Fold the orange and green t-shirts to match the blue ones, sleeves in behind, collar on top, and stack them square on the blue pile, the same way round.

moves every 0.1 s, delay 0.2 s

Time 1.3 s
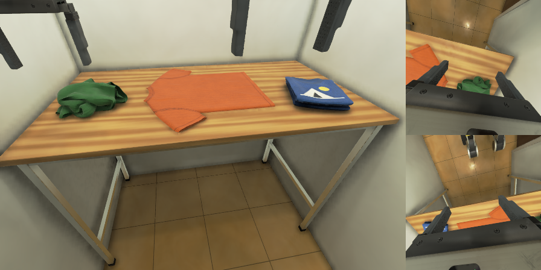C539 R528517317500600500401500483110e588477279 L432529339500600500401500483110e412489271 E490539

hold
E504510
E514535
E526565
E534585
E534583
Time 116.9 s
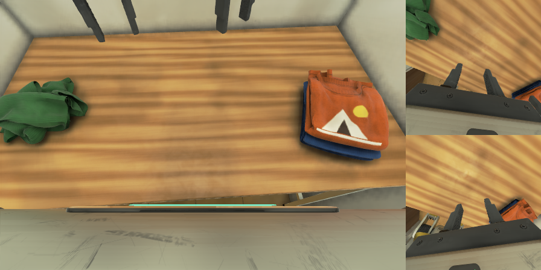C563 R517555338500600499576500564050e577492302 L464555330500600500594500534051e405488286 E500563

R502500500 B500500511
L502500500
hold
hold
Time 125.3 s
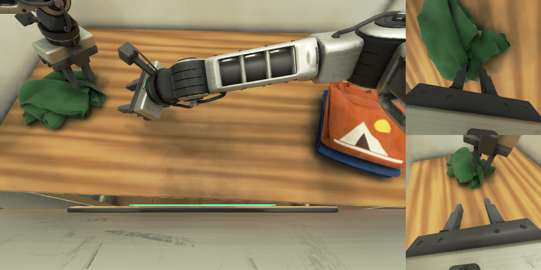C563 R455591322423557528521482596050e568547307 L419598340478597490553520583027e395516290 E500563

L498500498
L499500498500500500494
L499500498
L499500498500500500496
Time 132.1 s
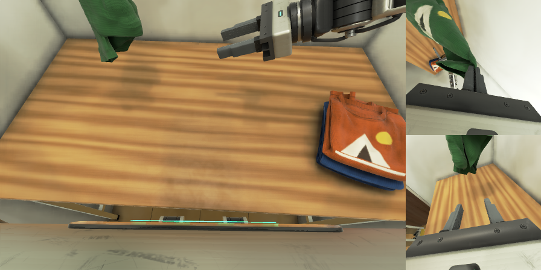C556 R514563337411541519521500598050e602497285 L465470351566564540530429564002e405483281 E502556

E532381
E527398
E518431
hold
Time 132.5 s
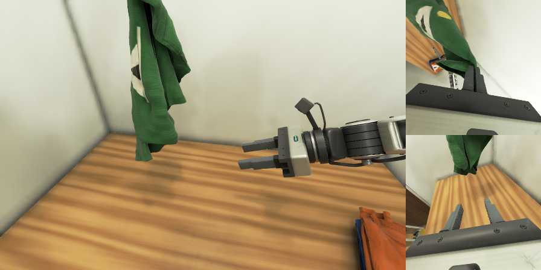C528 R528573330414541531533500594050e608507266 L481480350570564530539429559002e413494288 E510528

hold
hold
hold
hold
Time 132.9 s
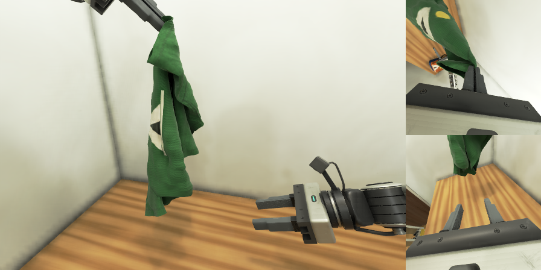C521 R531576329415541533536500593050e609510262 L485483350571564528541429558002e415497291 E511521

hold
R497485504501500504500
R494469508502501507500
R493457511503502508500
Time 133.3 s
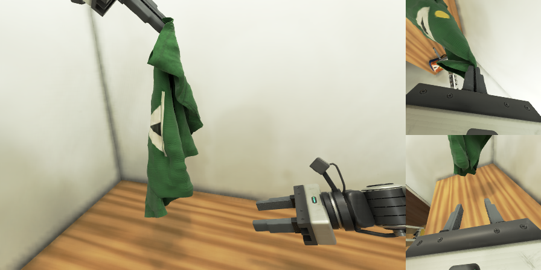C520 R530573329414539534536500593050e609509262 L485483350571564528541429558002e415497291 E511521

R492452512504503509500
R491449513505503510500
R491450512505503510500
R492455511504502509500
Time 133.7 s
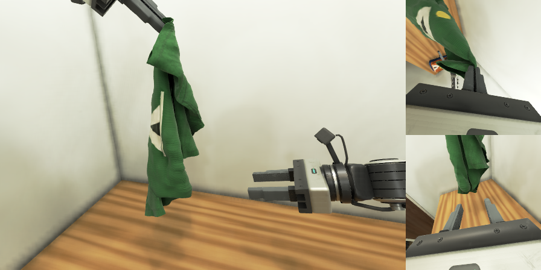C520 R527554334411526539540500592050e610506259 L485483350571564528541429558002e415497291 E511521

R493464509503502508500
R496479505
hold
hold
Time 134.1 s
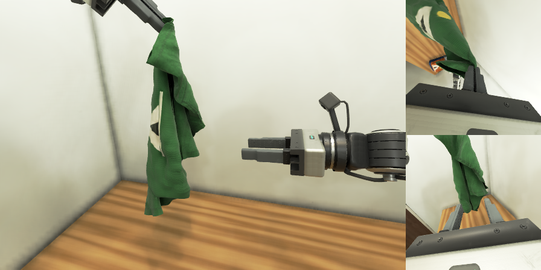C520 R524538338410514542543500591050e609504258 L485483350571564528541429558002e415497291 E511521

hold
hold
hold
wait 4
R497503500501499504500 L500499498500502500500
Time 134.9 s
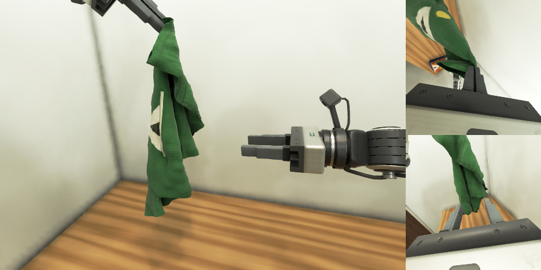C520 R524538338410514542543500590050e609504258 L485483350571564528541429558002e415497291 E511521

R494507499502497508497 L500498497500505500500
R493510498503495511500 L500498496500507500500
R491510497504495512500 L500498495500508500500
R490512497504495514500 L500497493500509500500
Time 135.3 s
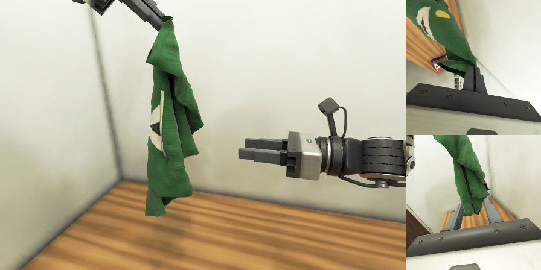C520 R522541337408504539539502592047e611512261 L485483349573564524544430556002e416497292 E511521

R489513497504494515500 L500496493500509500500
R489514497504493516500 L501496494500510500500
R488514497504493517497 L500497493500511500500
R488515497505494517500 L500497492500511500500
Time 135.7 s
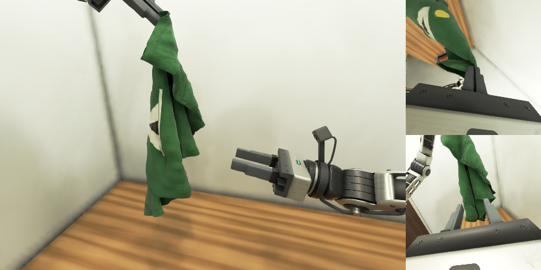C520 R518546336406481530530504595047e611527268 L485481346575564513552430549002e419496293 E511521

R488514497505494516500 L500496493500511500500
R489514496504494516500 L501496493500510500500
R489514496504494516497 L501497493500510500500
R490513497504494515500 L500497493500509500500
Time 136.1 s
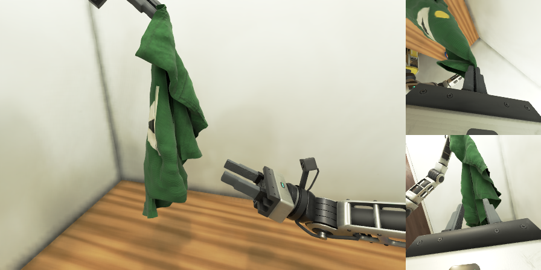C520 R512552335412457519520503598044e604543276 L485480343577564501559430540002e424495295 E511521

R490511497503494513500 L500497494500509500500
R492510497503495511500 L500498495501507500500
R493507498503497509500 L500499496500506500500
R496504499501498505500
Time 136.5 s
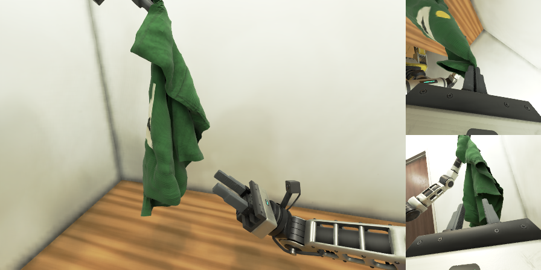C520 R508557333421439509511501599041e593555281 L485479340576564491563430532002e429494296 E511521

hold
R500500500500500500500
R500500500
L500499500
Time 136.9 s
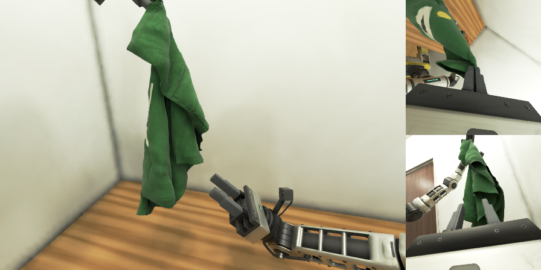C520 R507559333424436507509500600041e591558282 L485478340576564489564430531002e430494296 E511521

hold
hold
hold
hold
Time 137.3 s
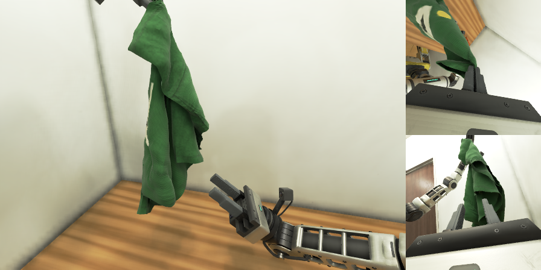C520 R507559333424436507509500600041e591558282 L485478340576564489564430531002e431494296 E511521

hold
hold
hold
hold
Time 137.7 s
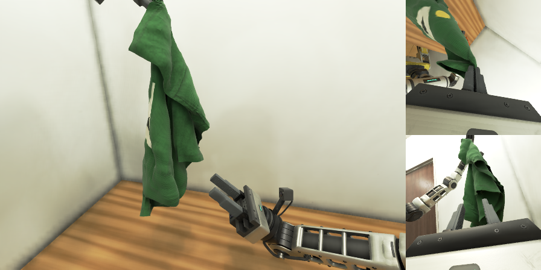C520 R507559333424436507509500600041e591558282 L485478340576564489564430531002e431494296 E511521

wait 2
R499500501
R495499503500501502500
R491498505500501503500
R488497506501502504500
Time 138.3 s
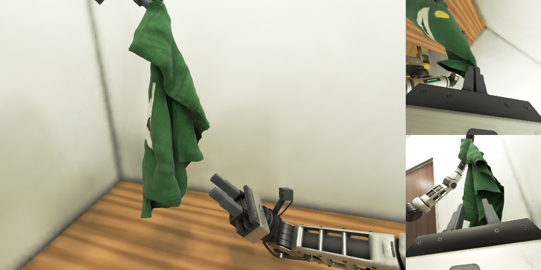C520 R507558334424436507509500600041e590559283 L485478340576564489564430531002e431494296 E511521

R486495507501502505500
R485494507500502505500
R486492506500502505500
R487491505500502505500
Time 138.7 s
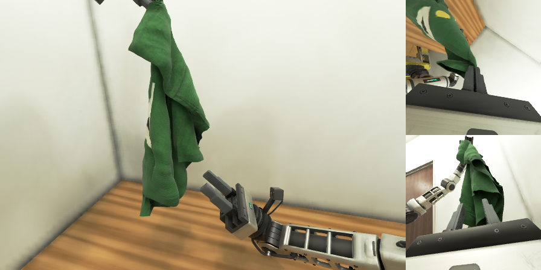C520 R502557336429430508512500599041e583562285 L485478340576564489564430531002e431494296 E511521

R489489504501502504500
R490487502500501502500
R492485502500500501500
R493484501
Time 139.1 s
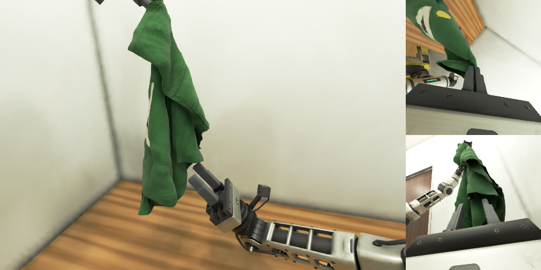C520 R496553338433426510514500599041e578562286 L485478340576564489564430531002e431494296 E511521

R494484501
R496485500
R498487500
R499493500
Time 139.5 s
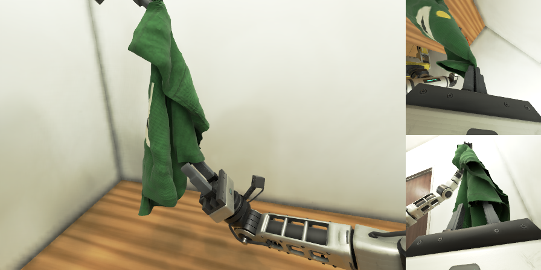C520 R493546339434426510514500599041e578559287 L485478340576564489564430531002e431494296 E511521

hold
R500500500
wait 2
R499500499500500500491
R499499498500500500481
R499499497
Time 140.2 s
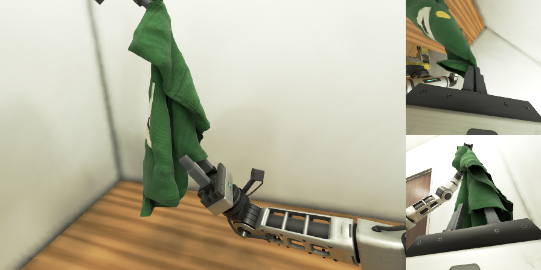C520 R493543339434426510514500599041e578558287 L485478340576564489564430531002e431494296 E511521

R499499498500500500490
R498500498
R498500498500500500494
R499499498500500500494
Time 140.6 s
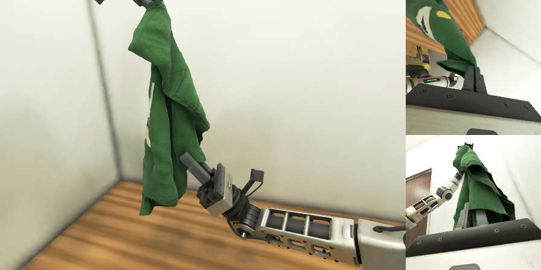C520 R492543338434426510514500599012e579558287 L485478340576564489564430531002e431494296 E511521

hold
R500500499
hold
hold
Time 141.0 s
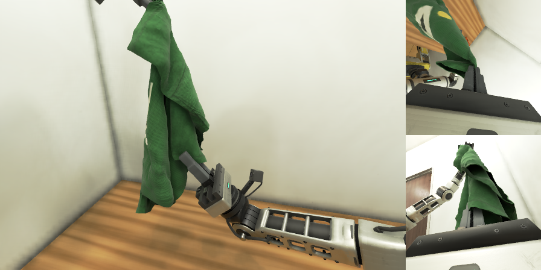C520 R492542337434426510514500599003e579558287 L485478340576564489564430531002e431494296 E511521

hold
hold
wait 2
R501499501500501500500 L500501500501500500500
R504494504499503498500 L497503502502501500500
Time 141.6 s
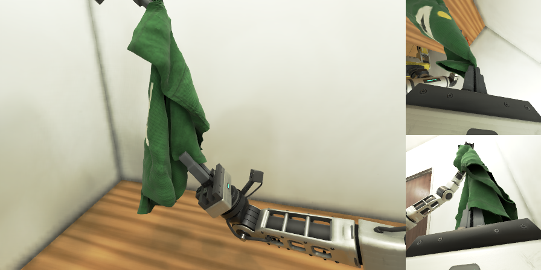C520 R492543337434426510514500599003e579558287 L485478340576564489564430531002e431494296 E511521

R509487507498505495500 L494506505503501500500
R512483509498507493500 L493508506503501500500
R513482509499508492500 L492509507504501500500
R513481508498508492500 L491511508505502500500
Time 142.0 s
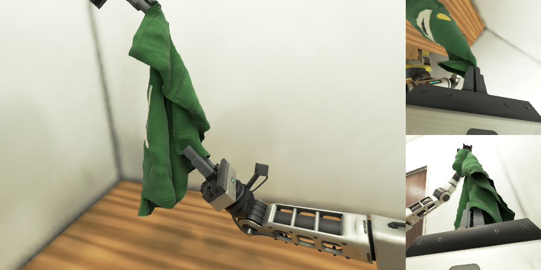C520 R495538340430430516521501598003e585554286 L483481341576565490564429527002e428495297 E511521

R513480508498508491500 L491512508505502500500
R514480506498509490500e522475491 L492513508505502500500
R514479505499509490500 L492513509505502500500
R513479503499509489500 L493514509505502500500
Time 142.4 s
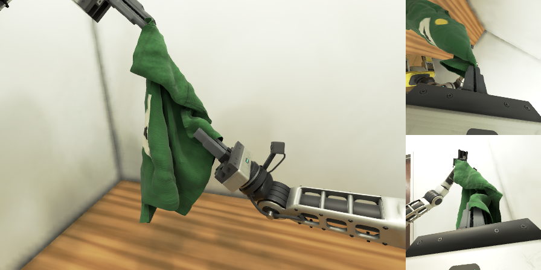C520 R501529343424441527534500594003e595544282 L479486345575565493565427520002e424499297 E511521

R512479502499509487500 L495515509506502500500
R511480501499510486500 L497516508506502500500
R511481500499510486500 L499517508506502500500
R511483499499509486500 L501518508506502500500
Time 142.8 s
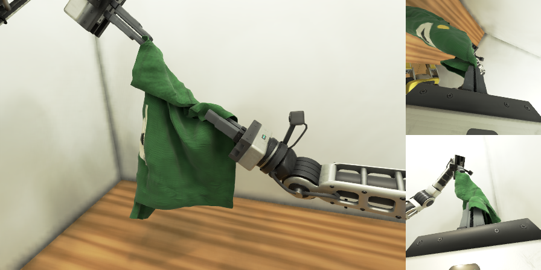C520 R506520344419456539546494589003e604534275 L477492349575566496566425512002e420503298 E511521

R510484497499509485500 L502518508506502500500
R510486496499509484500 L502518508506502499500
R510487496499508483500 L502518508506501499500
R510488497499508483500 L502518508506501500500
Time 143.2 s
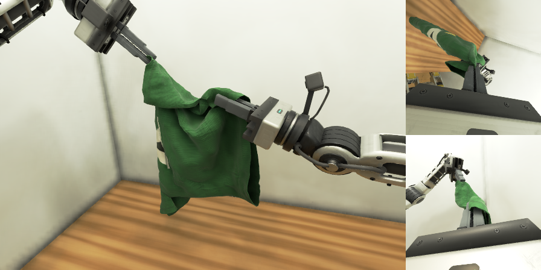C520 R511513343418475551555484582003e611524268 L478500352576565500565424504002e415508299 E511521

R510489497499508483500 L502518507506502500500
R511489496498508483500 L503518507505502500500
R511490496498508482500 L503519507505502500518
R511490496498507482500 L503518507505502500500
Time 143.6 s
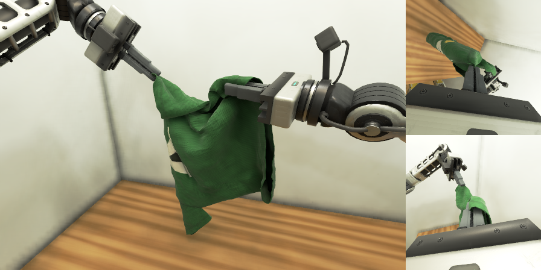C520 R515508341421497561559470575003e613515260 L479508355576565503565424496002e412513299 E511521

R511490496498506483500 L503517507505502500532
R511488495498506483500 L503517506505501500500
R511488494498506483500 L504516505504501500500e495505499
R510487493497506484500 L504514505504501500500
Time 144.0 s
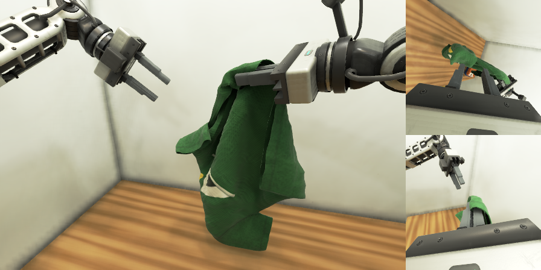C520 R520504339430519568557457570003e613508256 L480516358576565506565425488040e410517300 E511521

R511487494497506485500 L503513505504501500500
R509486492497505485500 L503513504503501500500
R508485491496504485500e488479493 L503510503503501500500
R506484490496503486500 L502506502
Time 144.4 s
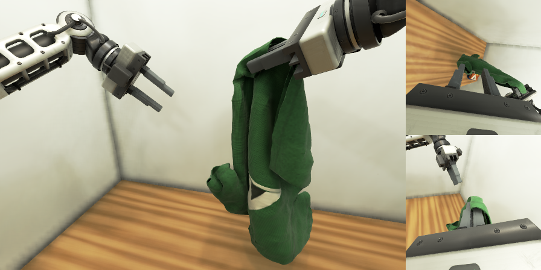C520 R525498336442537573551447568003e610500253 L482522360576564509565426483040e408519300 E511521

R505485489496503488500
R504485488496503489500
R503485488496502489500
R502486487496501490500
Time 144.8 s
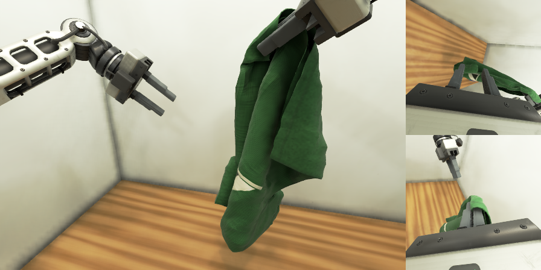C520 R527492331454552572544443569003e604492250 L482523361576564509565426482040e408520300 E511521

R501487487496501491500
R500487488496501492500
R499489490496501493500
R499494494498501496500
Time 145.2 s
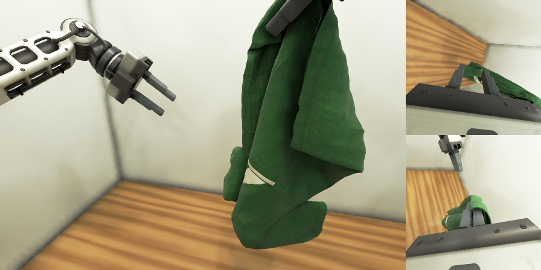C520 R528486326463562569537441572003e598486249 L482523361576564509565426482040e408520300 E511521

hold
hold
hold
R500500500
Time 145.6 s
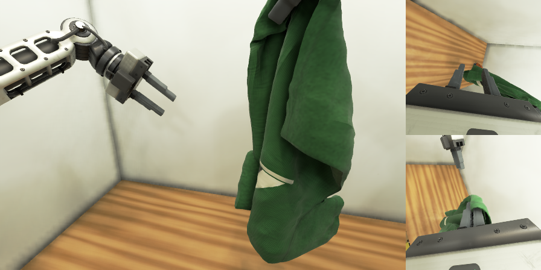C520 R527484324466564568535441573003e596484249 L482523361576564509565426482040e408520300 E511521

hold
hold
E489496
E468486
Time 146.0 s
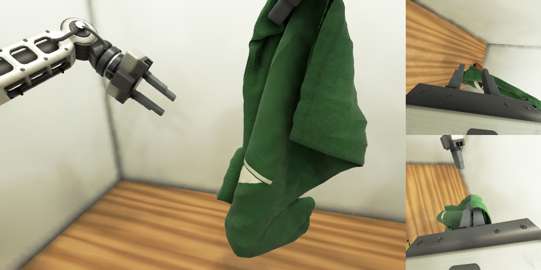C520 R527484324466564568535441573003e596484249 L482523361576564509565426482040e408520300 E511521

E447477
E443475
E458482
hold
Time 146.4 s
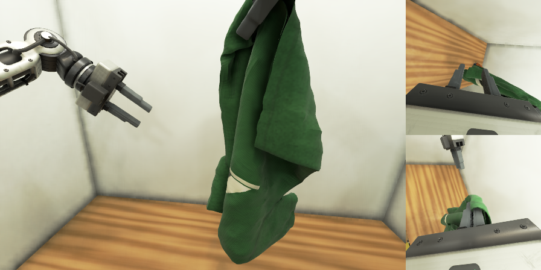C516 R510486327454564561522441578003e591486264 L459525355573564522567426493040e397522282 E502516

hold
hold
hold
hold
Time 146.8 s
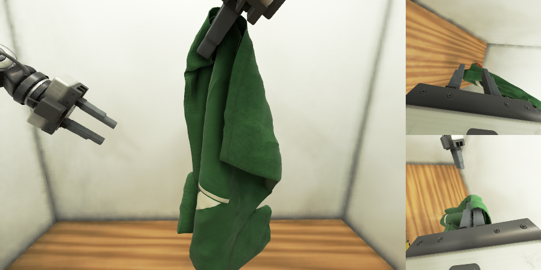C514 R502487327450564558516441579003e588487271 L450526352571564528567426498040e393522274 E497514

hold
hold
hold
hold
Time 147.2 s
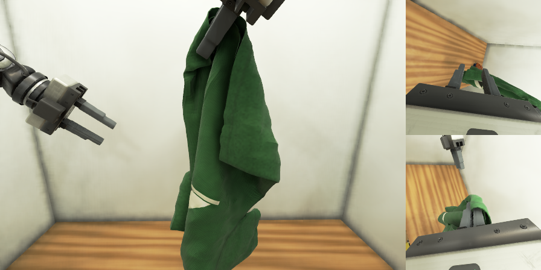C514 R502487327450564558516441579003e588487271 L449526352571564528567426498040e393522274 E497514

hold
hold
hold
hold
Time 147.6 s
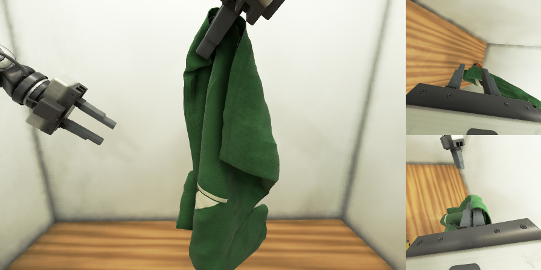C514 R502487327450564558516441579003e588487271 L449526352571564528567426498040e393522274 E497514

hold
hold
hold
hold
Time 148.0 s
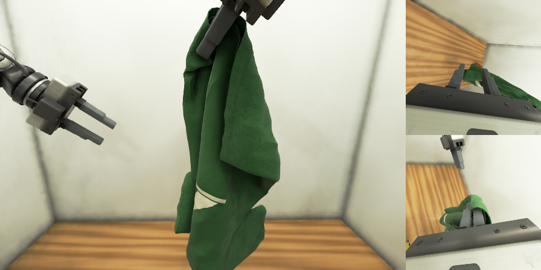C514 R502487327450564558516441579003e588487271 L449526352571564528567426498040e393522274 E497514

hold
hold
hold
hold
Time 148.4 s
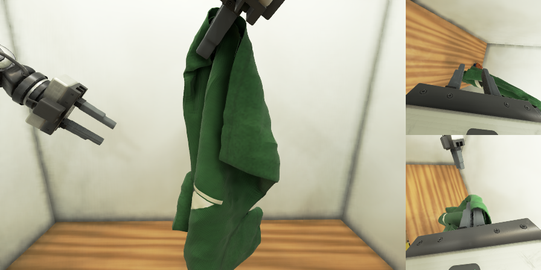C514 R502487327450564558516441579003e588487271 L449526352571564528567426498040e393522274 E497514

hold
hold
hold
hold
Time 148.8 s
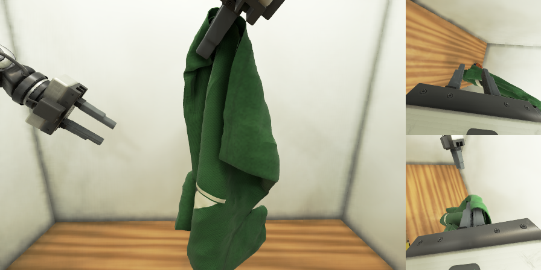C514 R502487327450564558516441579003e588487271 L449526352571564528567426498040e393522274 E497514

hold
hold
hold
hold
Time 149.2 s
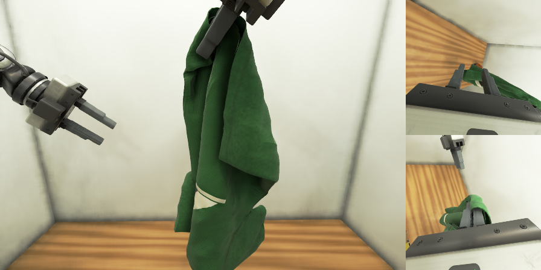C514 R502487327450564558516441579003e588487271 L449526352571564528567426498040e393522274 E497514

hold
hold
hold
hold
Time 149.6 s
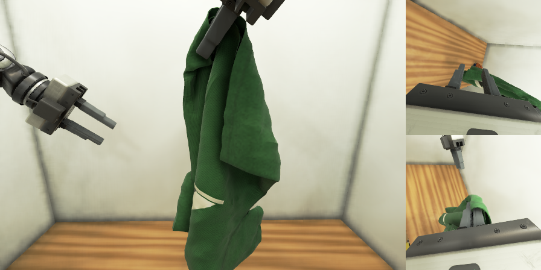C514 R502487327450564558516441579003e588487271 L449526352571564528567426498040e393522274 E497514

hold
hold
hold
hold
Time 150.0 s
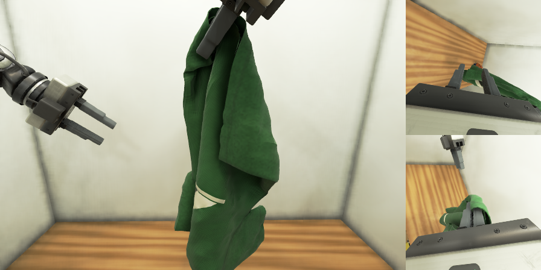C514 R502487327450564558516441579003e588487271 L449526352571564528567426498040e393522274 E497514

hold
R501500498500497497500
R502499496500494495500
R503499496500493493500
R503499495500492492500
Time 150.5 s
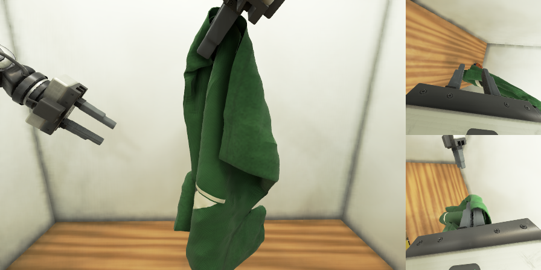C514 R503487327450566555510441580003e588487272 L449526352571564528567426498040e393522274 E497514

R503499494500491492500
R503499494500490491500
R504499494500489490500
R504499494500489490500
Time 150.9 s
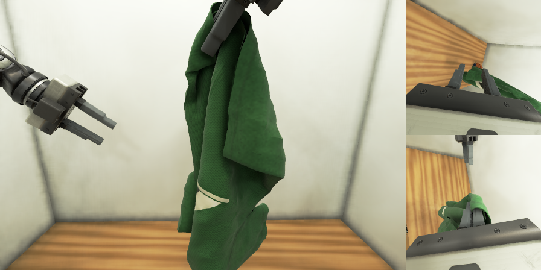C514 R504486324451572549492441580003e585487273 L449526352571564528567426498040e393522274 E497514

R503499494500489489500
R503499494500488489500
R503499494501487489500
R504500495501487488500
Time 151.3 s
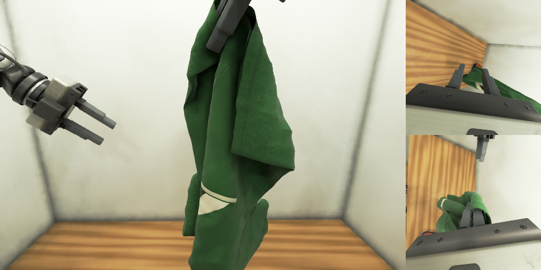C514 R506486322456580541469444577003e581486274 L449526352571564528567426498040e393522274 E497514

R503499495500487487500
R502499495500487488500
R502499496501486488500e486495499
R503500497502485489500e488496499
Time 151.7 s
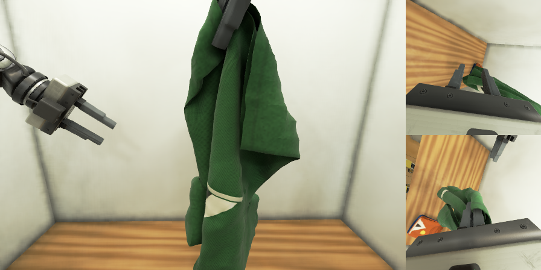C514 R507486320464587533445451568003e576485275 L449526352571564528567426498040e393522274 E497514

R502499497503484491500
R501500497504484494500
R501499498505483495500
R502499498505483495500
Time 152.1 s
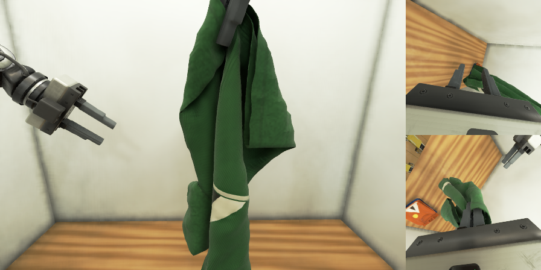C514 R508485318468590529425457551003e572484276 L449526352571564528567426498040e393522274 E497514

R501499498505483495500
R501500498504484494500
R501500498504484495500
R501500498504485495500
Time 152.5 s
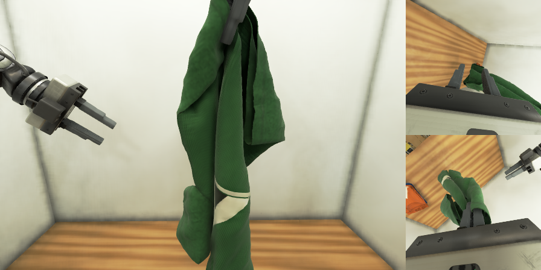C514 R508485317468591527412461527003e572485277 L449526352571564528567426498040e393522274 E497514

R501500499504486495500
R500499499504486496500
R500499499504486496500
R501500499504487496500
